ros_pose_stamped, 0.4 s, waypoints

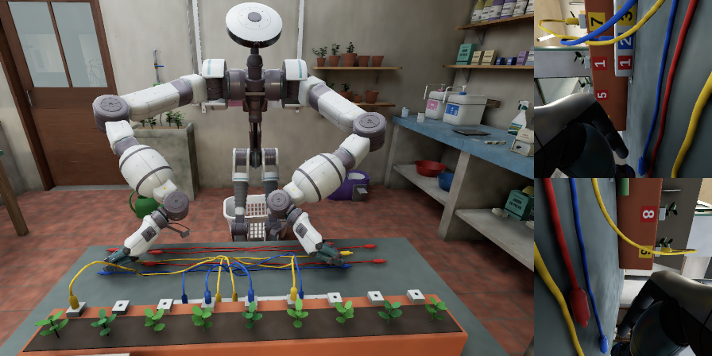R 771 -451 42, 8 -85 -52, 99 0 14, 2, tips 22 42 153, 24 75 155, 9 54 93. L 778 247 42, 10 85 -52, -99 3 -15, 3, tips 22 -42 153, 24 -75 155, 9 -54 93. Base. Camera 1457 -15 602, -92 5 -39, 5 100 0
right_pose: {position: {x: 0.7712, y: -0.4513, z: 0.0422}, orientation: {x: 0.640, y: 0.593, z: -0.297, w: 0.387}}
right_gripper: {position: 0.0022}
right_thumb: {thumb_x: 0.0217, thumb_y: 0.0419, thumb_z: 0.1535}
right_index: {index_x: 0.0242, index_y: 0.0748, index_z: 0.1551}
right_middle: {middle_x: 0.0086, middle_y: 0.0541, middle_z: 0.0930}
left_pose: {position: {x: 0.7780, y: 0.2472, z: 0.0415}, orientation: {x: -0.635, y: 0.599, z: 0.290, w: 0.393}}
left_gripper: {position: 0.0025}
left_thumb: {thumb_x: 0.0218, thumb_y: -0.0417, thumb_z: 0.1533}
left_index: {index_x: 0.0237, index_y: -0.0750, index_z: 0.1548}
left_middle: {middle_x: 0.0087, middle_y: -0.0543, middle_z: 0.0930}
base: {forward: 0.0000, left: 0.0000, turn_left: 0.000}

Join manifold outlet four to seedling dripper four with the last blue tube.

right_pose: {position: {x: 0.7720, y: -0.4476, z: 0.0241}, orientation: {x: 0.638, y: 0.596, z: -0.296, w: 0.388}}
right_thumb: {thumb_x: 0.0216, thumb_y: 0.0415, thumb_z: 0.1535}
right_index: {index_x: 0.0239, index_y: 0.0746, index_z: 0.1553}
right_middle: {middle_x: 0.0086, middle_y: 0.0541, middle_z: 0.0928}
left_pose: {position: {x: 0.7820, y: 0.2433, z: 0.0235}, orientation: {x: -0.635, y: 0.599, z: 0.290, w: 0.393}}
left_thumb: {thumb_x: 0.0218, thumb_y: -0.0415, thumb_z: 0.1533}
left_index: {index_x: 0.0237, index_y: -0.0752, index_z: 0.1546}
left_middle: {middle_x: 0.0087, middle_y: -0.0543, middle_z: 0.0928}
base: {forward: 0.0001, left: 0.0001, turn_left: 0.000}
